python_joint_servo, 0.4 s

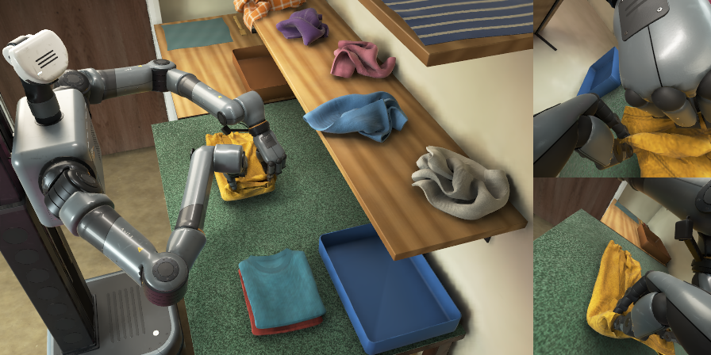R joints 42 65 -42 130 79 -61 -4, 481 -70 78, 3 1 -100, 34 94 2, 0, tips 15 41 123, 24 56 125, 6 45 63, -14 42 56. L joints 69 38 -63 96 78 -55 -5, 597 -69 74, 7 -2 -100, -30 95 -4, 0, tips 16 -34 124, 24 -49 124, 6 -45 63, -14 -43 56. Torso joints 508. Base. Camera 275 -1099 1070, 21 70 -68, 95 -30 -2
right.servo_j([0.740, 1.129, -0.736, 2.270, 1.380, -1.063, -0.064])
right.gripper.move(0.000)
right.move_thumb(0.015, 0.041, 0.123)
right.move_index(0.024, 0.056, 0.125)
right.move_middle(0.006, 0.045, 0.063)
right.move_ring(-0.014, 0.042, 0.056)
left.servo_j([1.208, 0.669, -1.096, 1.669, 1.365, -0.955, -0.096])
left.gripper.move(0.000)
left.move_thumb(0.016, -0.034, 0.124)
left.move_index(0.024, -0.049, 0.124)
left.move_middle(0.006, -0.045, 0.063)
left.move_ring(-0.014, -0.043, 0.056)
torso.move(0.508)
base.move(0.000, 0.000, 0.000)

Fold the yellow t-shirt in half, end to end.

right.servo_j([0.872, 1.037, -0.762, 2.266, 1.344, -1.133, 0.057])
right.move_thumb(0.018, 0.052, 0.120)
right.move_index(0.024, 0.045, 0.121)
right.move_middle(0.006, 0.045, 0.064)
right.move_ring(-0.013, 0.042, 0.057)
left.servo_j([1.203, 0.799, -1.030, 1.774, 1.407, -0.988, -0.136])
left.move_thumb(0.018, -0.047, 0.120)
left.move_index(0.023, -0.038, 0.120)
left.move_ring(-0.013, -0.042, 0.057)
torso.move(0.509)
